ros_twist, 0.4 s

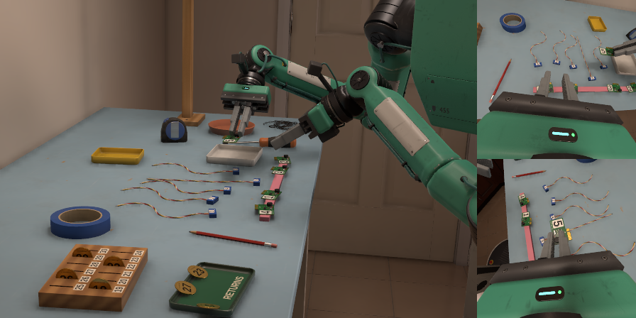R 272 -531 936, 65 38 -65, 50 -87 0, 10. L 372 -300 972, 39 -72 -57, -88 -48 0, 24. Camera 1429 676 1338, -67 -69 -27, -72 69 3

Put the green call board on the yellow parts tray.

right_twist: {linear: {x: 0.086, y: -0.200, z: 0.002}, angular: {x: -0.02, y: 0.01, z: -0.67}}
right_gripper: {position: 0.000}
left_twist: {linear: {x: 0.000, y: 0.001, z: 0.000}, angular: {x: 0.00, y: 0.00, z: 0.00}}
left_gripper: {position: 0.024}
